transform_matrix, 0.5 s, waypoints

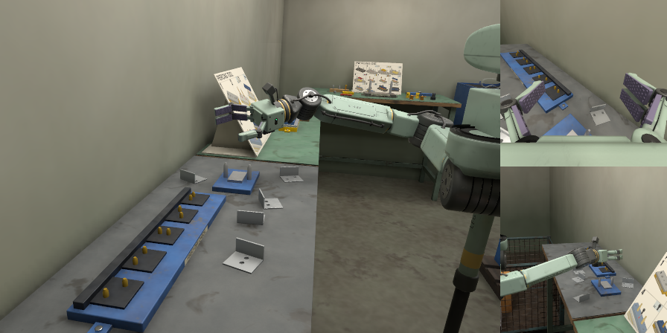R 730 -232 163, 85 48 -19, 52 -83 21, 120. Camera 660 678 364, 1 -95 -32, -100 -2 3
matrix: 0.058 0.518 0.854 0.730 0.274 -0.831 0.485 -0.232 0.960 0.206 -0.190 0.163; gripper: 0.120

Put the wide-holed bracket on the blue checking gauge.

matrix: 0.395 0.763 0.512 0.821 0.513 -0.645 0.566 -0.261 0.762 0.039 -0.646 0.106; gripper: 0.072
